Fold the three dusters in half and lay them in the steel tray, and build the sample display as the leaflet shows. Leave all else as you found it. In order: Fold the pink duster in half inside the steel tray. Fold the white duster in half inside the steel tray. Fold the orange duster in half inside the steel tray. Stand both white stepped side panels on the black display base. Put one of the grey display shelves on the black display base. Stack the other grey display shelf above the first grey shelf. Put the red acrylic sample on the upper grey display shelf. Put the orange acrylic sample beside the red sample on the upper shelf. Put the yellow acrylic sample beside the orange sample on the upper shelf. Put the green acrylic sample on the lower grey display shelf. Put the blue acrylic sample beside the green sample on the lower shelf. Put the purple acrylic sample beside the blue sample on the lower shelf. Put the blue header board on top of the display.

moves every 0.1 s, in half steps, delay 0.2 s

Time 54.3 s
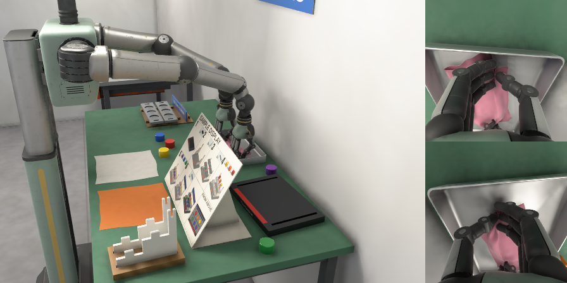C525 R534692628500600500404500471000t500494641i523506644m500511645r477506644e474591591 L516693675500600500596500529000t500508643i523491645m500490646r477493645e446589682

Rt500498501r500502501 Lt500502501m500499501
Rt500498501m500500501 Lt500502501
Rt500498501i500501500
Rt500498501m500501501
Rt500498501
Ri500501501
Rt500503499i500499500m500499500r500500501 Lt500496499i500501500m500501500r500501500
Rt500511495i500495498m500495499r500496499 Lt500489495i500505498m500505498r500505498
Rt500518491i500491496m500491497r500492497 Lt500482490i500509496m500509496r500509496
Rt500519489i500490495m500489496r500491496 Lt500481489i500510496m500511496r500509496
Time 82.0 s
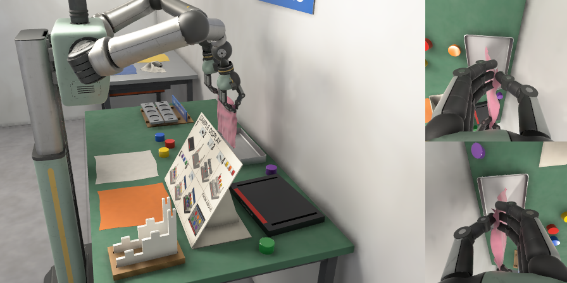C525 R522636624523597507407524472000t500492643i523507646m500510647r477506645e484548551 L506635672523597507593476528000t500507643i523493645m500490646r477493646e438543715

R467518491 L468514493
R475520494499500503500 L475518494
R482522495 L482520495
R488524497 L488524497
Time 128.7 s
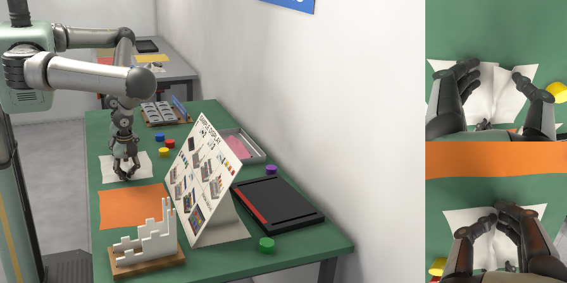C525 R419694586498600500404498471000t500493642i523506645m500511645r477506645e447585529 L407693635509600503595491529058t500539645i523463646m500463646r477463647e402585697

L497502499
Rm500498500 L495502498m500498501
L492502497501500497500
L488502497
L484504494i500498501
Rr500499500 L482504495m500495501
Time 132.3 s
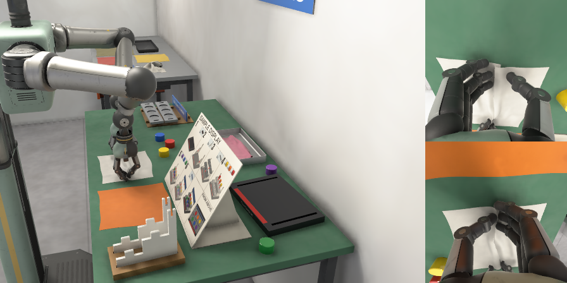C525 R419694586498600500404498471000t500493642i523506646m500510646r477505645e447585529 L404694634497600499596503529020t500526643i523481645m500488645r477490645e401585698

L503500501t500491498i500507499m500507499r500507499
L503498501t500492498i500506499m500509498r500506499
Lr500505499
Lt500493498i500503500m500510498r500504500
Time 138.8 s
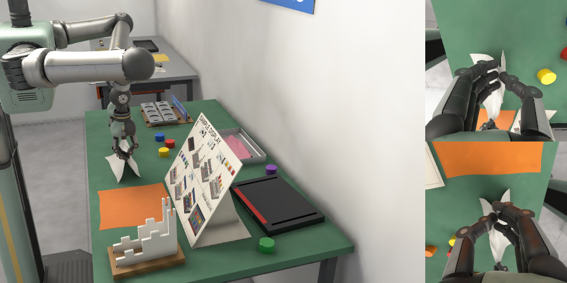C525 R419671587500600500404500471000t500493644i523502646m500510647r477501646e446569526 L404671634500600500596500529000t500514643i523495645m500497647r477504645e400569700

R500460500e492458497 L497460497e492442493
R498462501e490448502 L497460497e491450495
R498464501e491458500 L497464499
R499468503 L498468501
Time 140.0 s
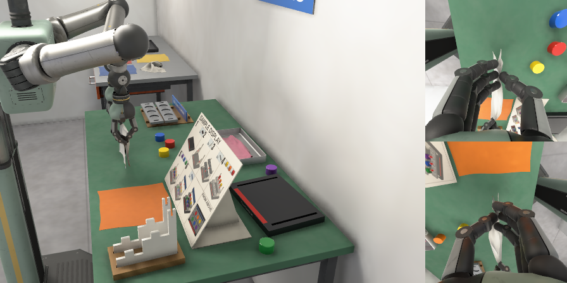C525 R420655587500600500404500471000t500494644i523502646m500511648r477501646e443554525 L404655634500600500596500529000t500514643i523495645m500497647r477504645e396554700

hold
hold
hold
hold
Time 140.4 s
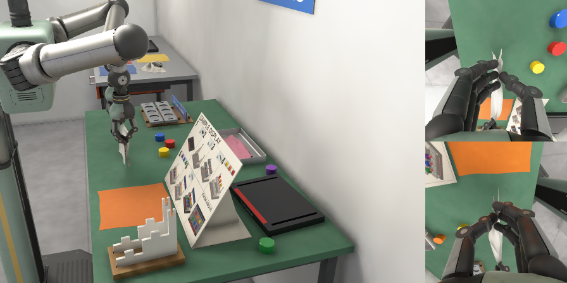C525 R420655587500600500404500471000t500494644i523502646m500511648r477501646e443554525 L404655634500600500596500529000t500514643i523495645m500497647r477504645e396554700

hold
R497498499
hold
B504501500
B513503500
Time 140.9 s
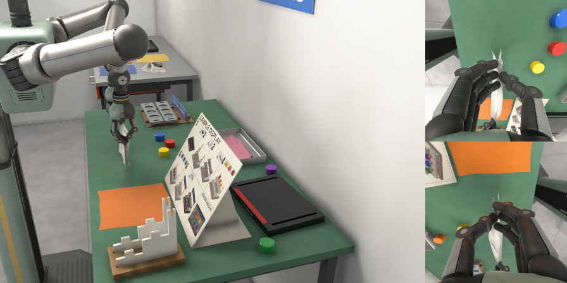C525 R420655587500600500404500471000t500494644i523502646m500511648r477501646e443554525 L404655634500600500596500529000t500514643i523495645m500497647r477504645e396554700

L501498502 B524505500
B534507501
B542508501
B548510501
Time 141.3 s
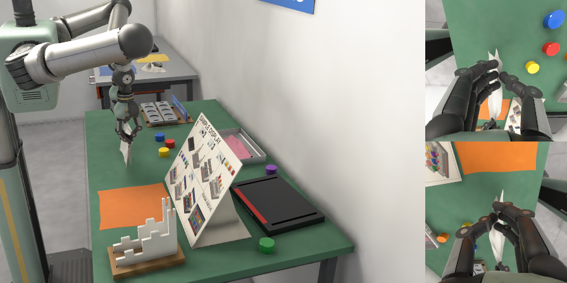C525 R425655590500600500404500471000t500494644i523502646m500511648r477501646e448554527 L409655637500600500596500529000t500514643i523495645m500497647r477504645e401554703

B549510501
B547510501
B543509501
B538508500
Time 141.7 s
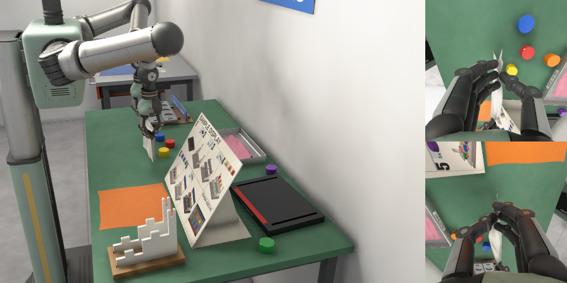C525 R445655601500600500404500471000t500494644i523502646m500511648r477501646e466554537 L429655648499600500596501529000t500514643i523495645m500497647r477504645e418554712

B529506500
B518504500
hold
hold
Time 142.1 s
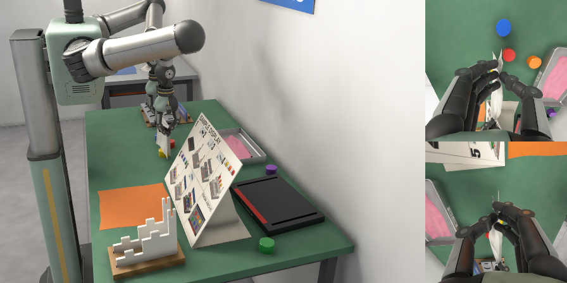C525 R458655608500600500404500471000t500494644i523502646m500511648r477501646e480554545 L442655655499600500596501529000t500514643i523495645m500497647r477504645e433553720

hold
hold
hold
hold
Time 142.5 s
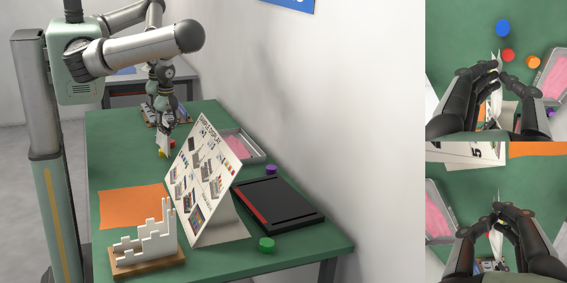C525 R457655608500600500404500471000t500494644i523502646m500511648r477501646e482554546 L441655655500600500596500529000t500514643i523495645m500497647r477504645e434553721

hold
hold
hold
hold
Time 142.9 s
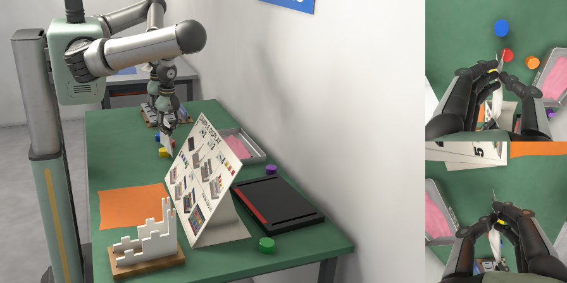C525 R459655608500600500404500471000t500494644i523502646m500511648r477501646e482554546 L442655655499600500596501529000t500514643i523495645m500497647r477504645e434554721

hold
hold
hold
hold
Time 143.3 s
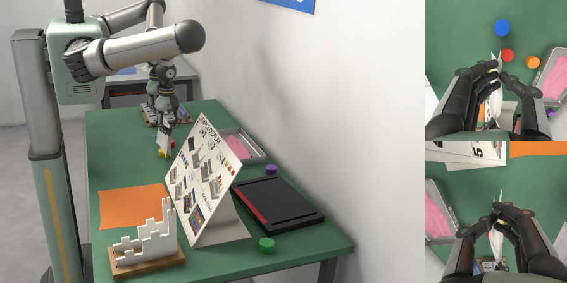C525 R458655608500600500404500471000t500494644i523502646m500511648r477501646e482554546 L442655655500600500596500529000t500514643i523495645m500497647r477504645e434553721

hold
hold
hold
hold
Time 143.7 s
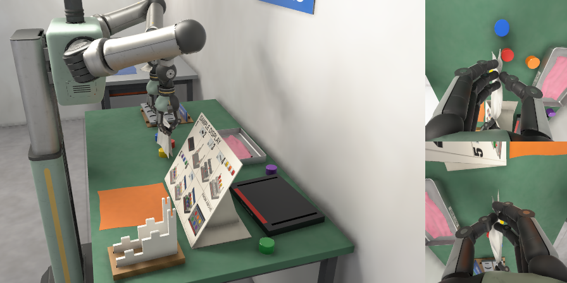C525 R458655608500600500404500471000t500494644i523502646m500511648r477501646e482554546 L442655655500600500596500529000t500514643i523495645m500497647r477504645e434553721

hold
hold
hold
hold
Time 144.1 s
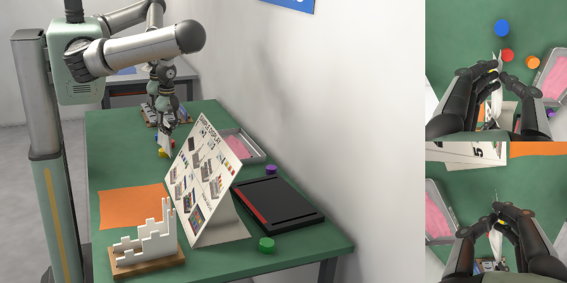C525 R458655608500600500404500471000t500494644i523502646m500511648r477501646e482554546 L442655655500600500596500529000t500514643i523495645m500497647r477504645e434553721

hold
hold
hold
hold
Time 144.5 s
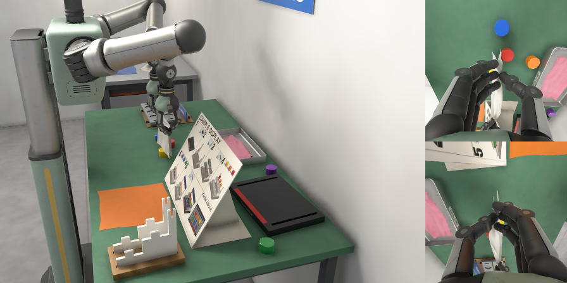C525 R458655608500600500404500471000t500494644i523502646m500511648r477501646e482554546 L442655655500600500596500529000t500514643i523495645m500497647r477504645e434553721

R503494501 L503494501
R509486505 L509486505
R517476508 L517476508
R525470511 L525470511
R533464514e490472498 L534464513e483470506
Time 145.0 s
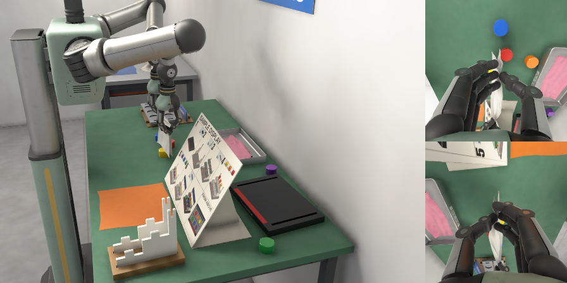C525 R459654608500600500404500471000t500494644i523502646m500511648r477501646e482553546 L443654655500600500596500529000t500514643i523495645m500497647r477504645e434553722

R540460515500502500500e484454503 L540460515e479452498
R547464516499502498500e485458507 L545462517501502497500e483458497
R550472519501500497500e493478508 L550472517e490478498
R555480519501500497500 L555482519501500497500
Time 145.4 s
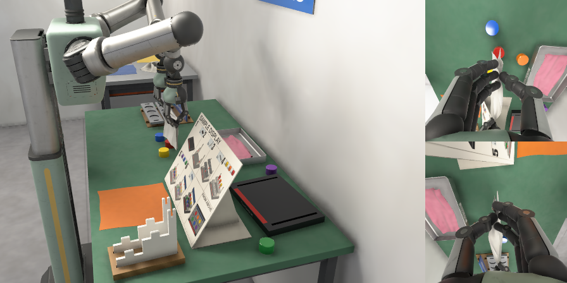C525 R466647611500600500404500471000t500494643i523502646m500511648r477501646e479547545 L451647658500600500596500529000t500514643i523495645m500497647r477504645e430546723

R561486518502500495500 L561486518502500495500
R565492517 L563490517502500495500
R564496515502500495500 L563494517502500495500
R565498517501500493500 L565498517502500495500
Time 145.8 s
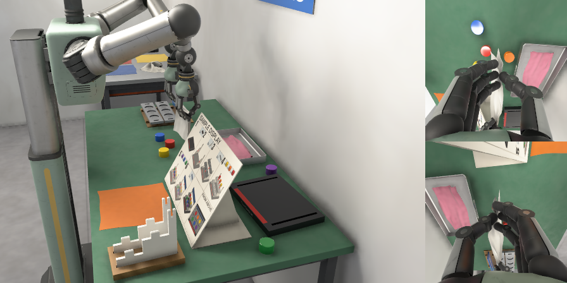C525 R479642616502600501404502471000t500494643i523502646m500511648r477501646e478544546 L463642662502600501596498528000t500514643i523495645m500497647r477504645e429543722

R565502517501500493500 L565502517501500493500
R564506515501500493500e506504522 L565506517501500493500e516504482
R567508516503500492500e506504522 L567508516503500492500
R564508515503500492500 L563508513503500492500
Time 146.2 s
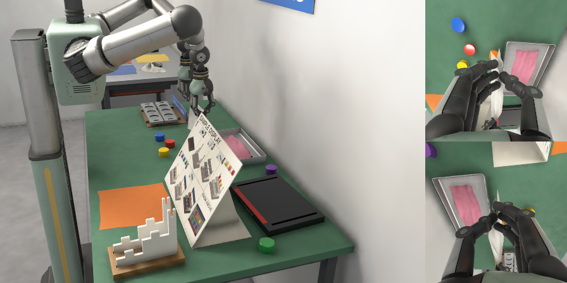C525 R493642619506600501404506471000t500494643i523502646m500511648r477501646e479545550 L477642666505600502596494528000t500514643i523495645m500497647r477504645e431544720

R563510513503500492500 L561512514503500492500
R561516514503500492500e511526524 L562514516503500492500e521528484
R559518515503500492500e512530525 L561516514502500490500
R559520515502500490500 L559520515502498490500
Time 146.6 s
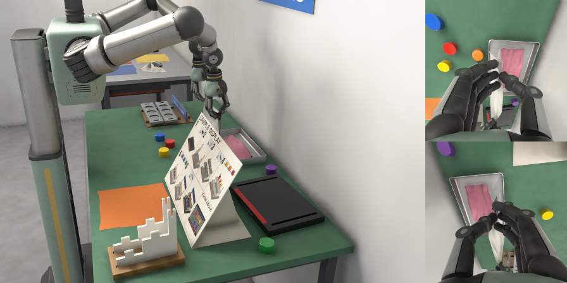C525 R508644623510599503405511472000t500494643i523502645m500511648r477501646e480546554 L492645669510599503595489528000t500514643i523495645m500497647r477504645e435545715

R559518515502500490500 L558520515502500490500
R558520515502500490500 L558520515503500492500
R557520514503500492500 L558518515503500492500
R557520514503500492500 L557520514502500490500
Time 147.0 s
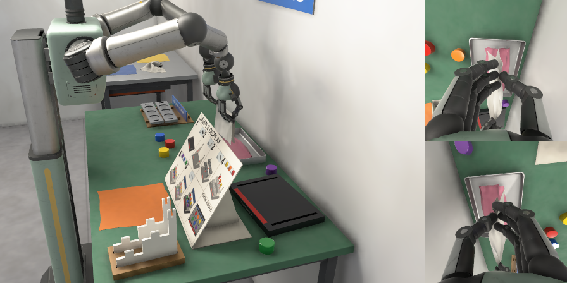C525 R520648626515599505405516472000t500494643i523502645m500511648r477501646e482551559 L504648672515599505595484528000t500514643i523495645m500497647r477504645e439551712

R554520513503500492500 L552520513
R545520512501500493500 L545520512501500493500
R540520510501500493500 L540520510501500493500
R531518510502500495500 L531520510502500495500
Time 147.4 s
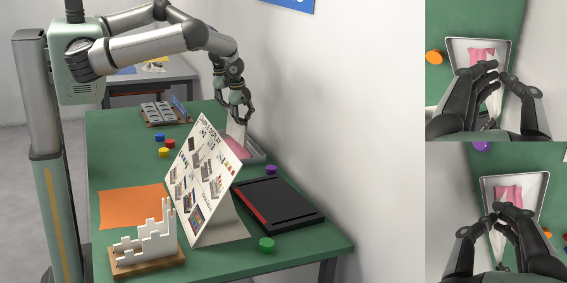C525 R535654629521598506406522472000t500494643i523502645m500511648r477501646e484556565 L519654676521598506594478528000t500514643i523495645m500497647r477504645e443556706

R526518508 L526518508
R520516506501500497500 L520516506501500497500
R515514504 L515514504
R510508502501500497500 L508510503
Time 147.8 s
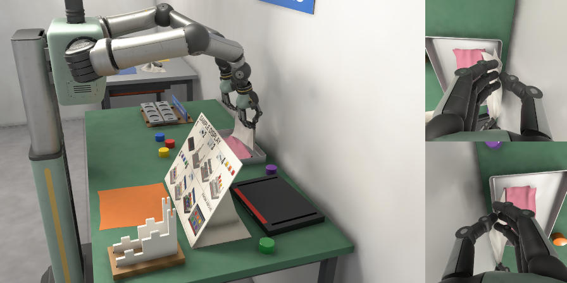C525 R543658631524597507407525472000t500494643i523502645m500511648r477501646e484561570 L527658678524597507593475528000t500514643i523495645m500497647r477504645e446561702

R505506502 L503506503
L501500502
hold
L497498499
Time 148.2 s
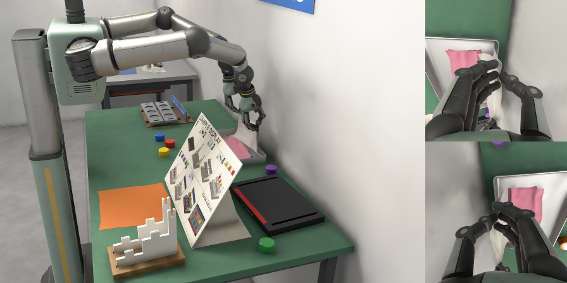C525 R546661632525597508407526472000t500494643i523502645m500511648r477501646e484563572 L530661679524597507593475527000t500514643i523495645m500497647r477504645e447563700

hold
R497498499
hold
hold
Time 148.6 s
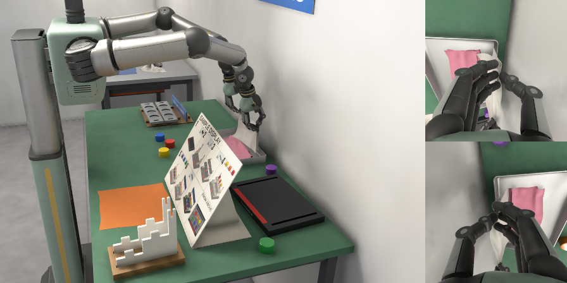C525 R546661632525597508407526473000t500494643i523502645m500511648r477501646e484564572 L530661679524597507593474528000t500514643i523495645m500497647r477504645e447563700

L497496499
R497496499 L497492499
R497494499 L498488501
R498494501 L496486502
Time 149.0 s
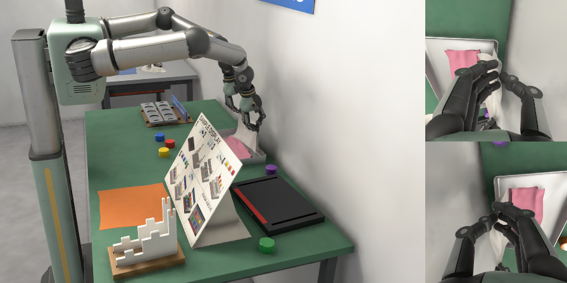C525 R546661632525597508407526473000t500494643i523502645m500511648r477501646e484564572 L530661679524597507593474527000t500514643i523495645m500497647r477504645e447563700

R498494501 L498484501
R498494501 L498484501
R497494499 L498486501
R497494499 L497486499
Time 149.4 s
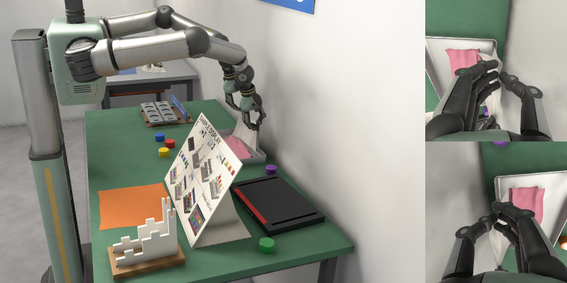C525 R546660632525597508407526473000t500494643i523502646m500511648r477501646e484563572 L530658679525597508593474528000t500514643i523495645m500497647r477504645e447562700

L497488499
R497496499 L497490499
R497496499
hold
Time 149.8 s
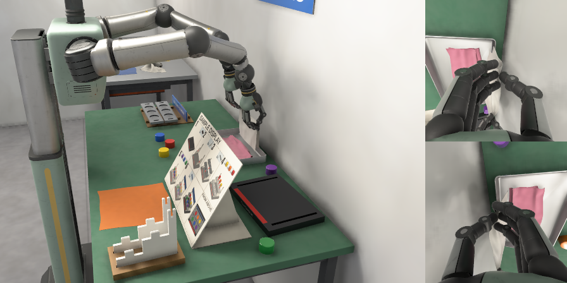C525 R546659632525597508407526473000t500494643i523502646m500511648r477501646e484563572 L530656679525597508593474528000t500514643i523495645m500497647r477504645e447561700

L496498502
hold
hold
hold
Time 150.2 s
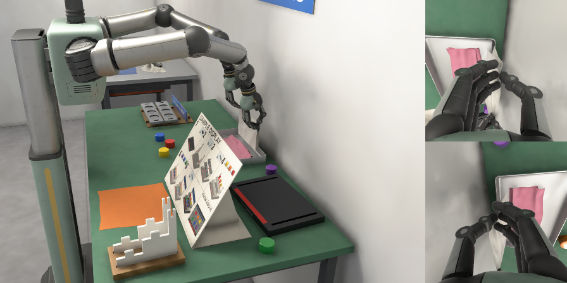C525 R546659632525597508407526473000t500494643i523502645m500511648r477501646e484563572 L530655679524597507593474527000t500514643i523495645m500497647r477504645e447560700

hold
hold
R497502499 L496502500
R496506500 L495506498
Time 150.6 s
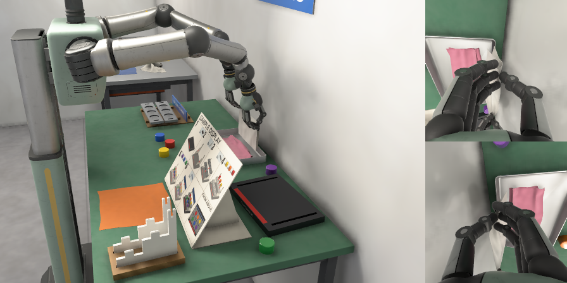C525 R546659632525597508407526473000t500494643i523502645m500511648r477501646e484563572 L530655679524597508593474527000t500514643i523495645m500497647r477504645e447560700

R493508499 L493510499
R492510497 L493512499
R492512497 L491514500
R490512498 L490514498
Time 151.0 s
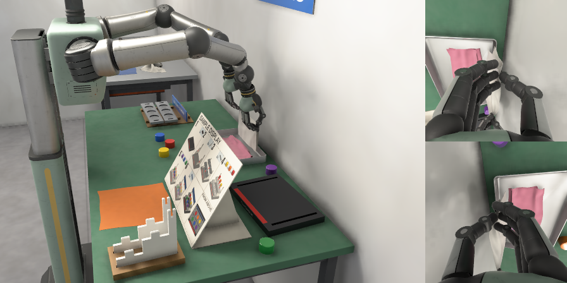C525 R546661632525597508407526473000t500494643i523502645m500511648r477501646e484563572 L530657679524597507593474527000t500514643i523495645m500497647r477504645e447561700

R490512498 L490514498
R489512496 L488514497
R487512495 L486512498
R485510496498500501500 L486510498
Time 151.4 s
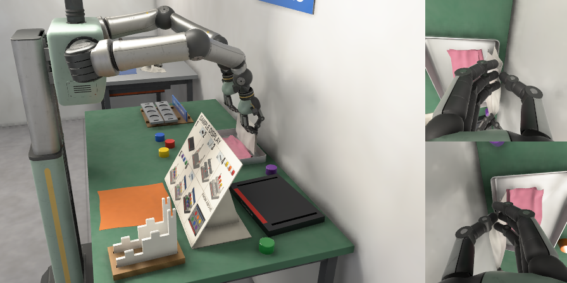C525 R544664632525597508407526473000t500494643i523502645m500511648r477501646e485565571 L528661679524597507593474527000t500514643i523495645m500497647r477504645e447563701

R483508497 L485510496
R483510497e500502504 L484512494498500501500e503504497
R482510495501500502500 L482512495
R485508496 L483510497501500502500
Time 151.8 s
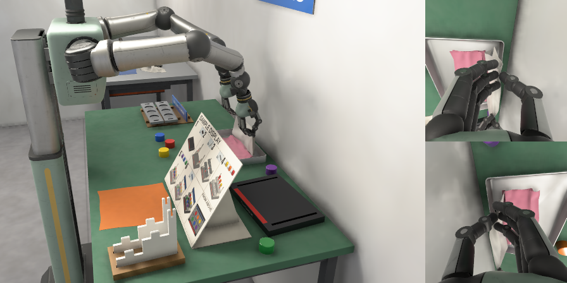C525 R542667631525597507407526472000t500494643i523502645m500511648r477501646e485566570 L526664678524597507593475528000t500514643i523495645m500497647r477504645e446564703

R484510494 L483510497
R485512496 L484512494
R483512497 L485514496
R481512498 L483514497498500501500
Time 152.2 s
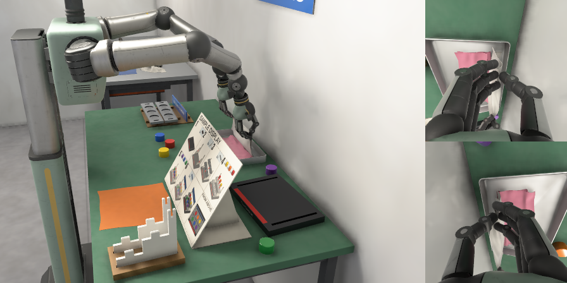C525 R539669630524597507407525473000t500494643i523502645m500511648r477501646e485566569 L523666677523597508593476528000t500514643i523495645m500497647r477504645e446564704

R485510496498500501500 L483514497
R484512494 L483514497
R482512495 L482514495
R484512494 L484512494
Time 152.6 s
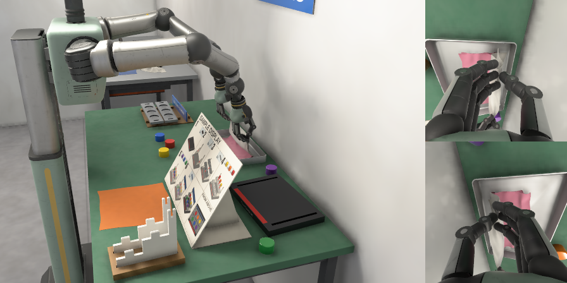C525 R536672629523597507407524472000t500494643i523502645m500511648r477501646e485567567 L520670676523597507593476528000t500514643i523495645m500497647r477504645e446565705

R487508495 L488510497
R489506496 L490508498
hold
R496500500
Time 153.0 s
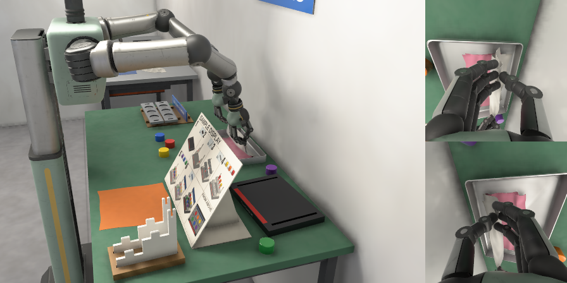C525 R533675628523597507407524472000t500494643i523502645m500511648r477501646e486568566 L517673675523597507593476528000t500514643i523495645m500497647r477504645e445566706

hold
hold
R501496502 L498496501
R503492503 L500494500
R505490502502500499500 L503494501501500497500
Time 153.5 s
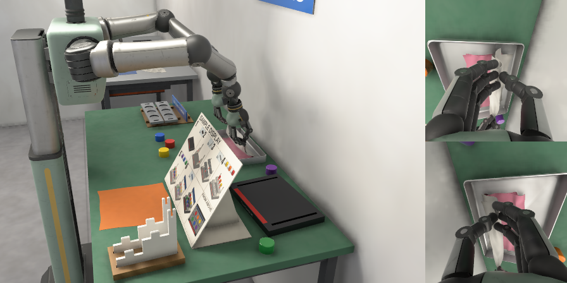C525 R533675628523597507407524472000t500494643i523502645m500511648r477501646e486568566 L517673675523597507593476528000t500514643i523495645m500497647r477504645e445567706

R510488502 L503492501
R510486502 L503492501
R511486504499500498500 L505490502
R511486504 L505492502
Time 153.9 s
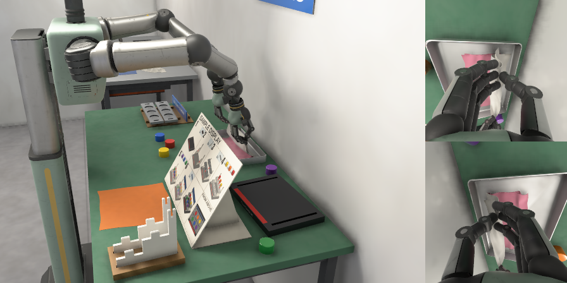C525 R535673629523597507407525472000t500494643i523502645m500511648r477501646e486568566 L518672675524597507593475528000t500514643i523495645m500497647r477504645e445566706

R510486502 L504492500
R508486503 L503492501
R509488505501500497500 L505490502501500497500
R511488504 L508492503
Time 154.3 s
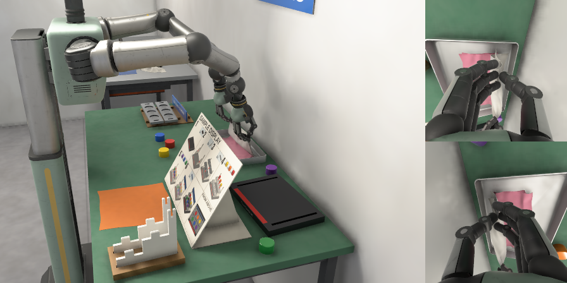C525 R537671630524597507407525472000t500494643i523502645m500511648r477501646e485567568 L519671676524597507593475528000t500514643i523495645m500497647r477504645e446566706

R511488504 L511496504
R512488503 L512500503
R511490504 L515500504
R510490502 L516498506
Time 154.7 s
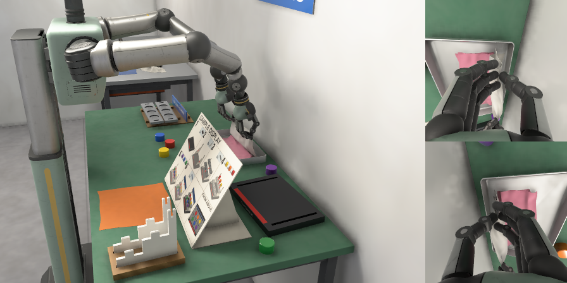C525 R540669631525597507407526473000t500494643i523502645m500511648r477501646e485566569 L521670676525597507593474528000t500514643i523495645m500497647r477504645e446566705

R510490502 L516498506
R511490504 L513500505
R511490504 L513500505
R511490504 L516500506
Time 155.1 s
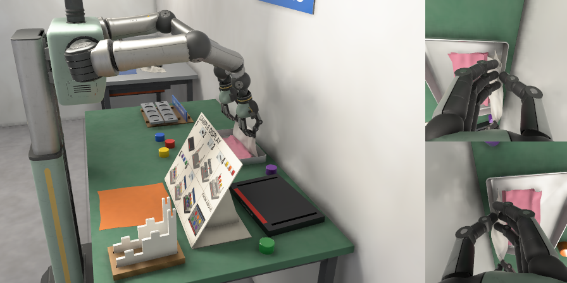C525 R543667631525597507407526473000t500494643i523502645m500511648r477501646e485566570 L526670678525597507593474528000t500514643i523495645m500497647r477504645e447567702

R510490502 L516498506
R507492501 L511498504
R505492502 L507498501
L503498501
